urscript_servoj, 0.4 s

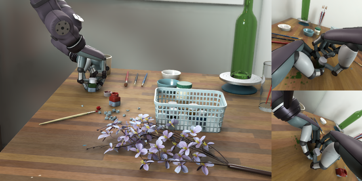R joints -5 40 -8 111 -14 -10 -12, 647 -192 28, 8 3 -100, 93 36 8, 11, tips 17 23 122, 15 64 123, 7 35 79, -9 32 70, -23 31 63. L joints 10 74 40 82 38 -9 -42, 657 -187 16, -7 -77 -63, -100 9 0, 14, tips 16 -14 139, 15 -49 142, 7 -37 66, -9 -36 58, -23 -36 52. Torso joints 476. Camera 451 -1665 473, 22 93 -30, 97 -22 4
servoj([-0.0944, 0.7061, -0.1399, 1.9417, -0.2513, -0.1800, -0.2088]) # right
rq_move(230) # right
set_thumb([0.017, 0.023, 0.122]) # right
set_index([0.015, 0.064, 0.123]) # right
set_middle([0.007, 0.035, 0.079]) # right
set_ring([-0.009, 0.032, 0.070]) # right
set_little([-0.023, 0.031, 0.063]) # right
servoj([0.1673, 1.2922, 0.6913, 1.4345, 0.6644, -0.1511, -0.7351]) # left
rq_move(224) # left
set_thumb([0.016, -0.014, 0.139]) # left
set_index([0.015, -0.049, 0.142]) # left
set_middle([0.007, -0.037, 0.066]) # left
set_ring([-0.009, -0.036, 0.058]) # left
set_little([-0.023, -0.036, 0.052]) # left
set_torso([0.476])

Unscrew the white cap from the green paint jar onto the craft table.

servoj([0.1462, 0.6923, 0.1043, 1.9293, -0.4694, -0.0880, -0.2439]) # right
rq_move(238) # right
set_thumb([0.016, 0.026, 0.121]) # right
set_index([0.016, 0.060, 0.122]) # right
set_middle([0.007, 0.035, 0.072]) # right
set_ring([-0.009, 0.034, 0.063]) # right
set_little([-0.023, 0.033, 0.057]) # right
servoj([0.1693, 1.2955, 0.6950, 1.4357, 0.6616, -0.1561, -0.7366]) # left
rq_move(255) # left
set_thumb([0.018, -0.047, 0.130]) # left
set_index([0.020, -0.019, 0.125]) # left
set_middle([0.007, -0.037, 0.067]) # left
